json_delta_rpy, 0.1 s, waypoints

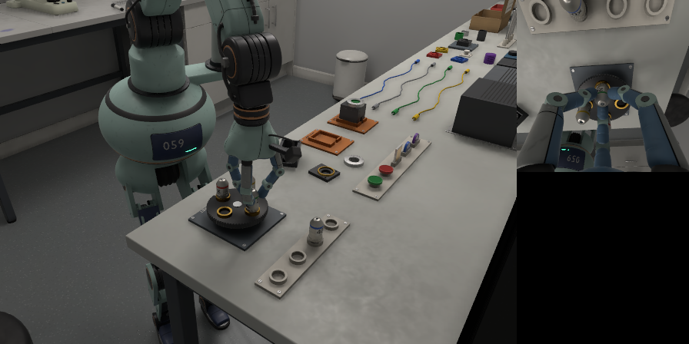R 507 -19 77, 1 0 -100, -20 -98 0, 19, tips 0 -18 146, 15 8 145, -15 9 146. Base. Camera 1077 -341 529, -73 43 -53, 50 86 0

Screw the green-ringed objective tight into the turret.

{"arm": {"position": {"x": -0.5, "y": 0.4, "z": 1.9}, "rotation": {"roll": 0.0, "pitch": 0.1, "yaw": -38.4}, "grip": 0.03, "thumb": {"thumb_x": 0.0, "thumb_y": 9.4, "thumb_z": -4.3}, "index": {"index_x": -14.8, "index_y": -4.6, "index_z": -7.4}, "middle": {"middle_x": 14.2, "middle_y": -8.8, "middle_z": -8.0}}, "base": {"forward": -0.1, "left": 0.0, "turn_left": 0.0}}
